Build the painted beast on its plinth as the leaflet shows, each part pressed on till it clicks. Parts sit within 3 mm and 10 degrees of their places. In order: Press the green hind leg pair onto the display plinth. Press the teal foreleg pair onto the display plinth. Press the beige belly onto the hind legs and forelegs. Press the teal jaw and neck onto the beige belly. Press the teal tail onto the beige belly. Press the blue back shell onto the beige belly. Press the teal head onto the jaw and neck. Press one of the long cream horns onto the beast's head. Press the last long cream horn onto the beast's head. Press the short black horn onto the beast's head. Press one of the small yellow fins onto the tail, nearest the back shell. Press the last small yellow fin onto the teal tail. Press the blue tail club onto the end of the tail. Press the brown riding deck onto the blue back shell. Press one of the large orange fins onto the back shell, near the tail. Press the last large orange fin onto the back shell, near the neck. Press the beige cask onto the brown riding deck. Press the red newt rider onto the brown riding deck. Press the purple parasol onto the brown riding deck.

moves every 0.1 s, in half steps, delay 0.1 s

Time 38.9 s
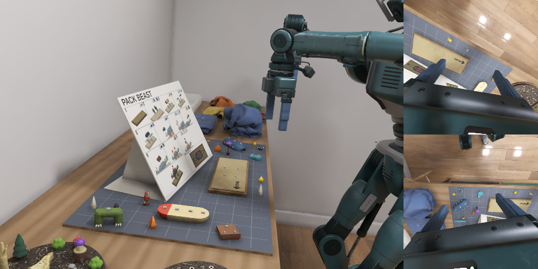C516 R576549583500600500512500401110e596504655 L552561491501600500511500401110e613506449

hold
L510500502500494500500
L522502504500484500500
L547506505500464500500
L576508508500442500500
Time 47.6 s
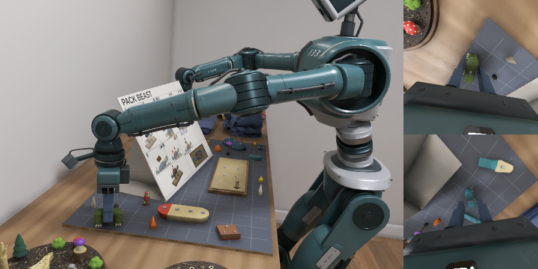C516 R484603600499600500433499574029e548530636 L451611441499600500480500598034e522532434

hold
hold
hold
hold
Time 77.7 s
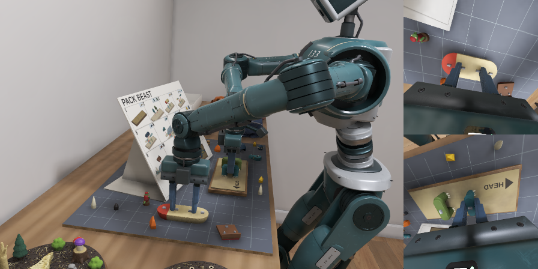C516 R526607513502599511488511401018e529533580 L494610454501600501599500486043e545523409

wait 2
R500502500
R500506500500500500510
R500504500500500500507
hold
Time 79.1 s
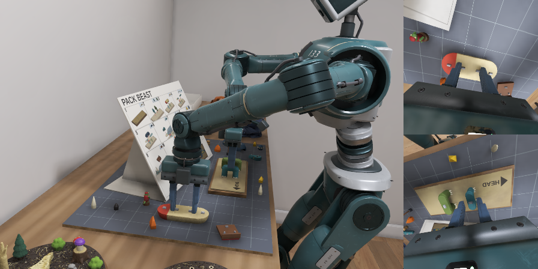C516 R526600513502599511488511401028e529530580 L494610454501600500599499486042e545523409

R498456505500504500500 L507476519500488500500
R500448513500512500500 L516480535500476500500
R500464534500528500500 L529478559501462502500
R498486557500546500500 L539474579501450502500
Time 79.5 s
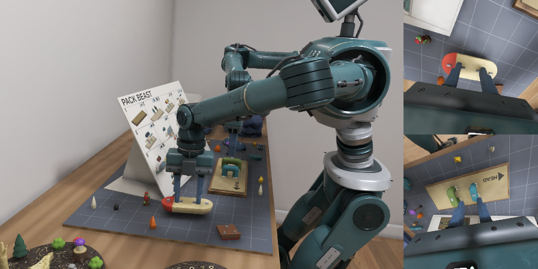C516 R526590515503599511481511402028e529525582 L497606460501600500600499500042e545522409

R495502581498564501500 L545472591500440500500
R496508597496578502500 L547472599502436499500
R497512603498584501500 L548472601502434499500
R496512601499584503500 L549472598500434500500e446482557
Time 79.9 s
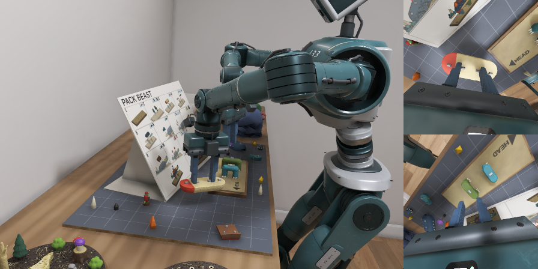C516 R525591533507600506435509425028e530525601 L507599480500600501590500543042e538521414

R495512602499584503500 L548472597500434500500e446480564
R495514602499584503500 L549472598502434499500e447482575
R496514601501584502500 L551472598501434497500
R495510602501586502500 L548472597502434499500
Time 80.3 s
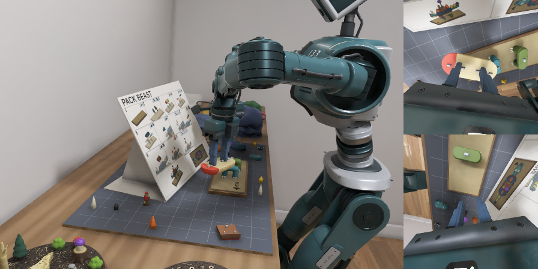C516 R524594556508600501403508479028e539525624 L518593501500600500559500581042e526517428

R495512602499584503500 L544476590500440500500
R496512601499584503500 L540480576499448498500
R496512601501584502500e574496563 L528498553502462499500
R494512600503584501500e573498554 L516518530502478499500
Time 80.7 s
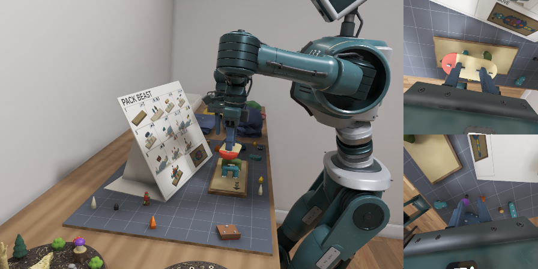C516 R523597579505600496410506543028e555527643 L527589519500600499521501598042e517514446

R488512594503584501500e565502543 L506526512500490500500
R482512586503584501500 L500526504
R462510565503584501500 L500518500
R442512539503584501500 L499508498502500499500
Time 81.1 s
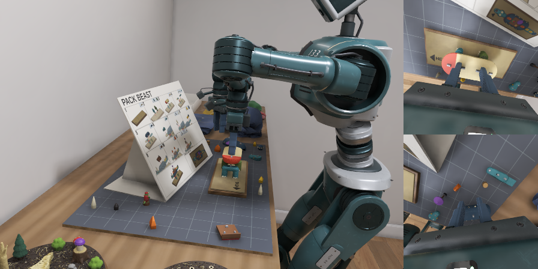C516 R519599599502600496454505589028e569527653 L528594522500600499514501599042e515517452

R419512513503582501500
R405510495503582501500
R399510487503584501500
R396510487503584501500e429506442
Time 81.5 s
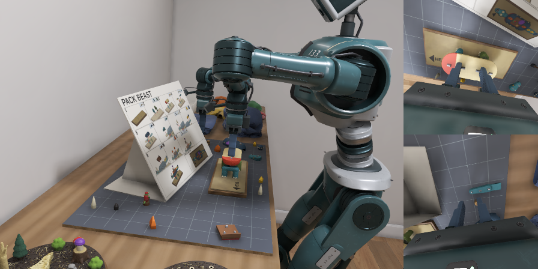C516 R501602602500600497516503599028e562529649 L528594522500600500514500599042e515517451

R395510485502584499500e429506433
R395510485502584499500e428510422
R398510486502582499500
R403508487502578499500
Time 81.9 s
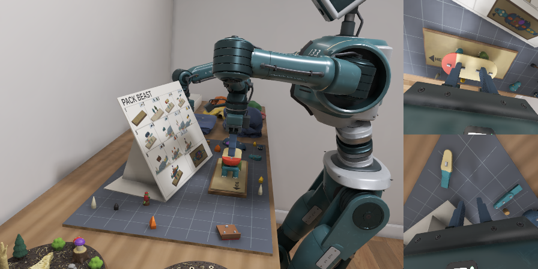C516 R478605599500600499572501569028e546531634 L528594522500600500514500599042e515517451

R422508489502564499500
R443508489501546502500
R465512493501524502500
R485516497501510502500
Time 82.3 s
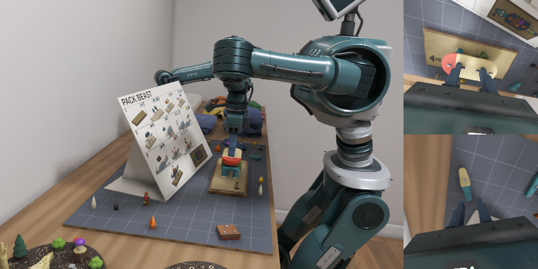C516 R464607597500600500595500532028e535535615 L528594522500600500514500599042e515517451

R495512498
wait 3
R500500500
hold
hold
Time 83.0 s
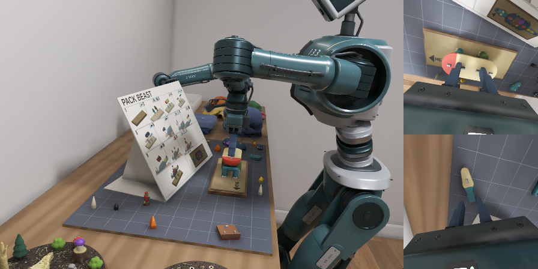C516 R462609597500600500595500530028e534536611 L528594522500600500514500599042e515517451

L500502500
L501506497498498501500
L501506497
L500506500
L500506500
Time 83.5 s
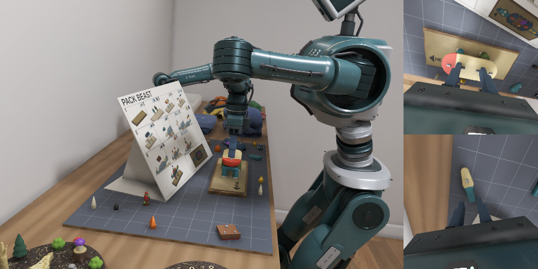C516 R462609597500600500595500530028e534536611 L528595522500600499513501599042e515518452

L500508500
L500508500
L500506500
hold
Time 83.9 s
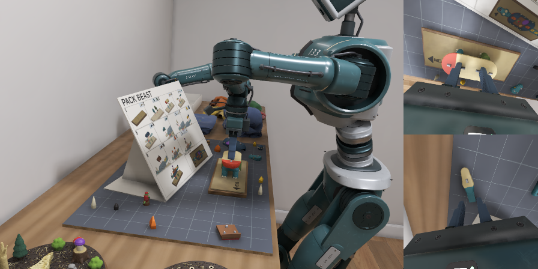C516 R462609597500600500595500530028e534536611 L528597522500600500513500599042e515519452

L500504500500500500500
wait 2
L500510500
L500516500
L500524500
R500504500 L500530500
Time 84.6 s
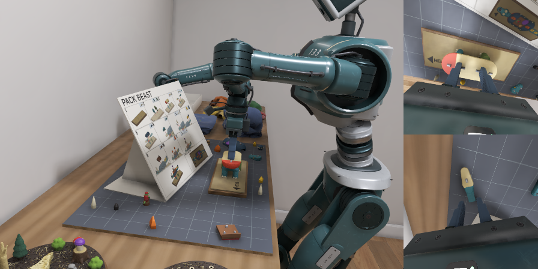C516 R463609597500600500595500530028e534536611 L528597522500600500513500599042e515519452

R501520502501500497500
R502534504
R498536501 L500516500
R496528502 L502504499
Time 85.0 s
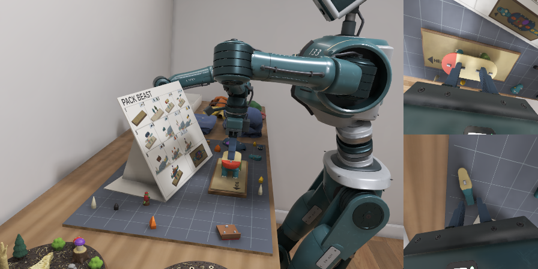C516 R463614597501600501595499530028e534538610 L528597522500600500514500599042e515519452

R498516501 L500496500e501492502
R499506498 L500492500e501488506
hold
L500494500
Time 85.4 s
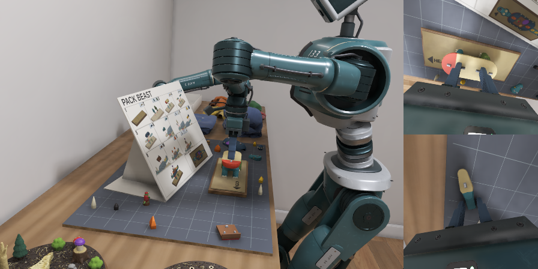C516 R463617597501600501595499530028e534541608 L528597522500600499513501599042e515518452

hold
hold
R502500499500502500472
hold
R501500502
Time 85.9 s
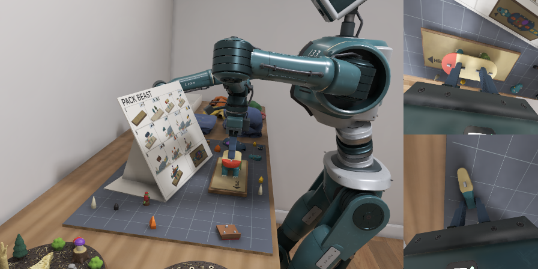C516 R463617597501600501596499530019e534541608 L528596522500600499513501599042e515518452

hold
hold
hold
L500502500
L500504500500500500506
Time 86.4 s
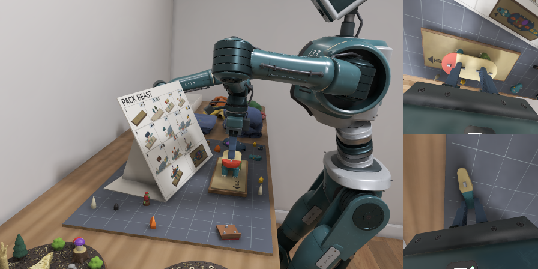C516 R463617597501600501596499530017e534541608 L528596522500600500513501599042e515518452

hold
hold
L500502500
R500498500 L500500500
R502488499 L500488500
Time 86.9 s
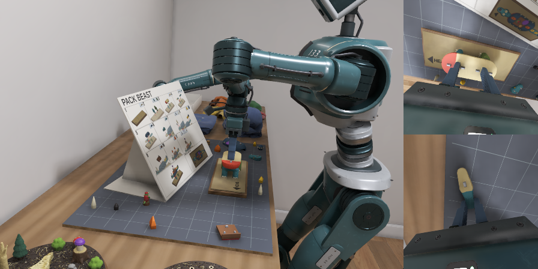C516 R463617597501600501596499530017e534541608 L528597522500600500513500599048e515518452

R507478501 L502474499500502500497
R525478505502500499500 L501462493500506500500
R547482507 L496456484500512500497
R573482510 L490470463500526500497
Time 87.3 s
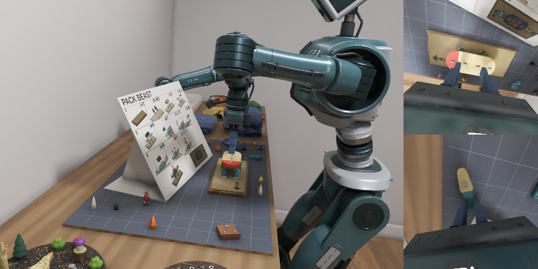C516 R467613598501600502595499530017e535538614 L528591521500600500517500599044e516515450

R591482511 L487490444500542500497
R605478511 L482502422500558500497
R615476512 L474504403500572500497
R620476514e575474578 L473506392500582500497e566506393
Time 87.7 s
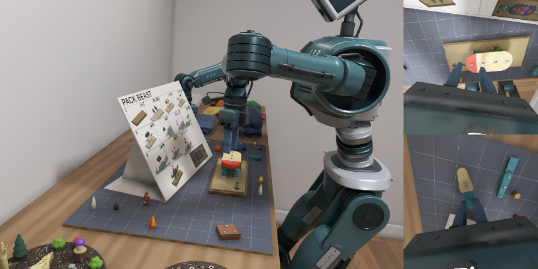C516 R487608600500600501595500530017e547533634 L524588506500600500550500586038e521514437

R622476513e577476566 L473508388498584501497e575506402
R616476507498494496500e574480556 L472506390498584501497
R605476497499486498500 L472506390500584500497
R578476473501470497500 L471508389500584500497
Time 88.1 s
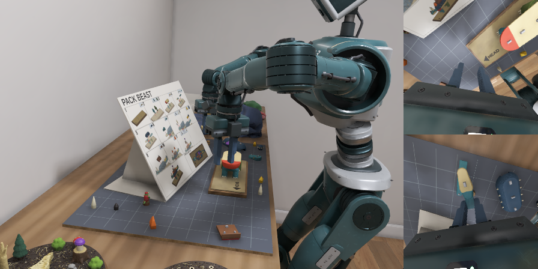C516 R512602602500600501594500533017e564528650 L518589482500600501592500540032e538516414

R551476442501448497500 L473508388498584501500
R526478416502428499500 L471506389498586501500
R512478401502418499500 L472506390497586499500
R505478396500414500500 L474506398497580499500
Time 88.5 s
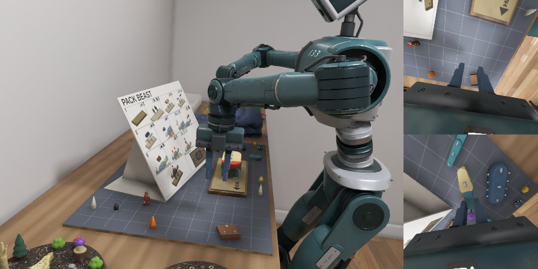C516 R522597588500600502572499569017e564526650 L512591458500600501598500478030e557522401

R502478395500412500500e426482435 L477506408500572500500
R503476393500410500500 L484504430500554500500
R503476393499412498500 L490504455498534501500
R504478394499412498500 L493502479498518501500
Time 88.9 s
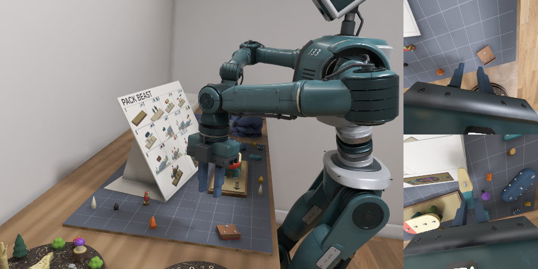C516 R523591564499600502512498599017e548523636 L508592440501600501577500436030e568524397

R504478394500412500500
R504476394500412500500 L500500500500502500500
R504476394500412500500
R501476394498412501500
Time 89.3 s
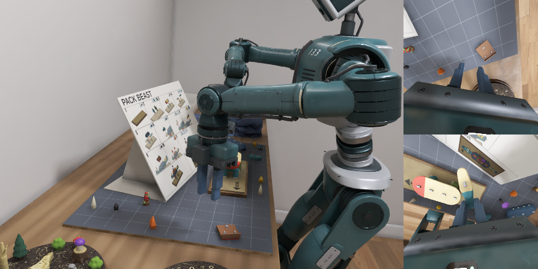C516 R524586541499600501447498585017e535521616 L508592439501600501573500432030e569524397

R503478393497412499500e474488403 L500500500
R502480400499418498500
R503482410500424500500
R503496433498442501500
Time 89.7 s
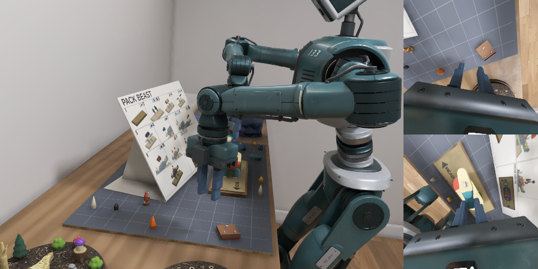C516 R525581518499600500407499536017e530519595 L508592439501600501573500432030e569525397

R501518459498464501500
R499542480500482500500
R499558494
R500556500
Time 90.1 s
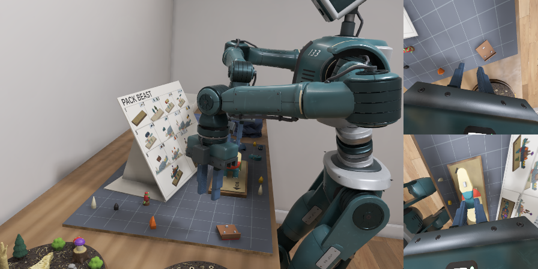C516 R525587509499600500401499512017e529522584 L508592439501600501573500432030e569525397

R500542500
R498524501
R500510500
hold
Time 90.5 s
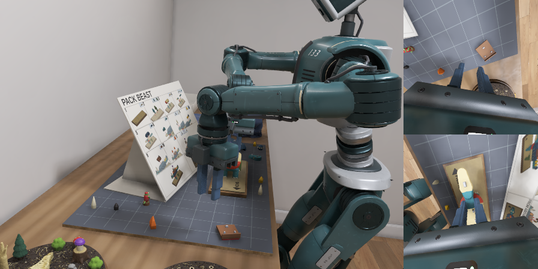C516 R525595509499600499401499512017e529527584 L508592439501600501573500432030e569525397

hold
R500500500
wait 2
R500504500499500498500
R499506498498500496500
R499506498
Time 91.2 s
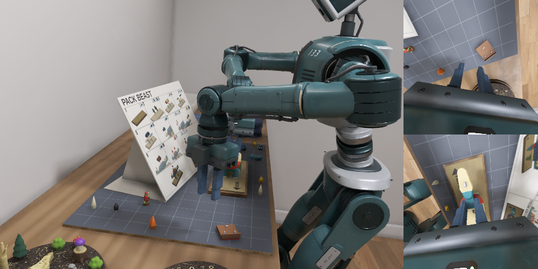C516 R525596509500600499401500512017e529527584 L508592439501600501573500432030e569525397

R500504500
R500506500
R500508500
R500508500
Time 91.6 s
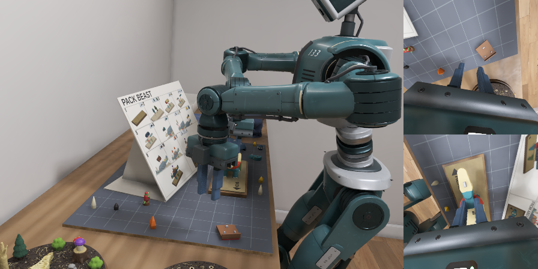C516 R525597509500600499401500512017e529528584 L508592439501600501573500432030e569525397

R500506500
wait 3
R500510500
R500516500
R500524500
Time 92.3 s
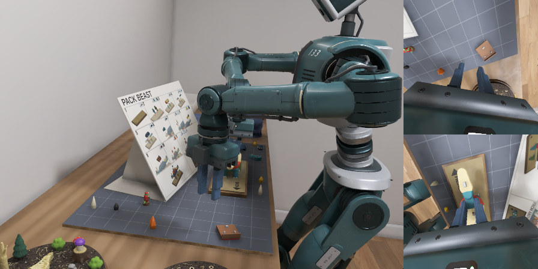C516 R525598509500600499401500512017e529529584 L508592439501600501573500432030e569525397

R500530500
R500530500
hold
R500516500
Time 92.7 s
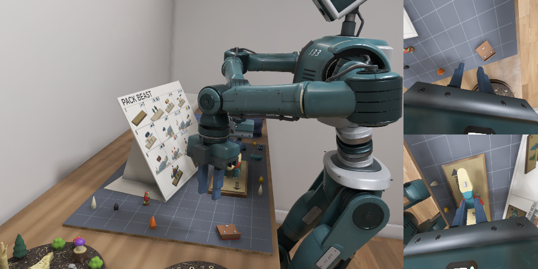C516 R525598509500600499401500512017e529529584 L508592439501600501573500432030e569525397

R500504500
R500498500
R500494500
R500492500
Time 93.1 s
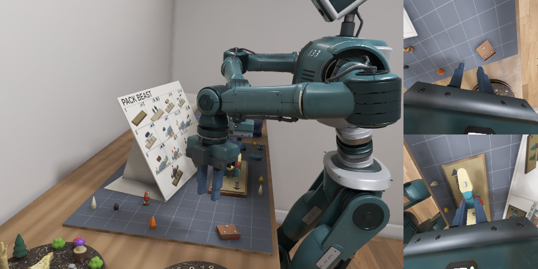C516 R525598509500600499401500513017e529529584 L508592439501600501573500432030e569525397

hold
hold
hold
hold
R500502500
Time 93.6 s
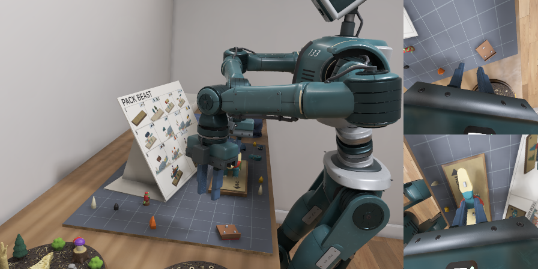C516 R525597509500600498401500512017e529529584 L508592439501600501573500432030e569525397

R500504500502500499510
R500502500502500499506
hold
hold
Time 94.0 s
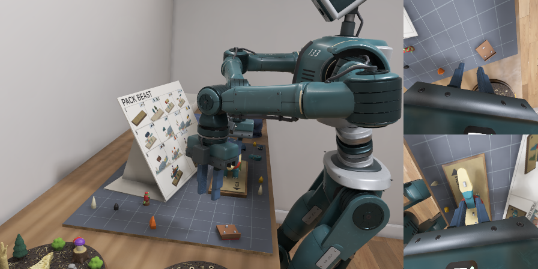C516 R525598509500600499401501512023e529529584 L508592439501600501573500432030e569525397

R500500500
R500488500
R501474502
R502462508500498500500
R501458520500496500507
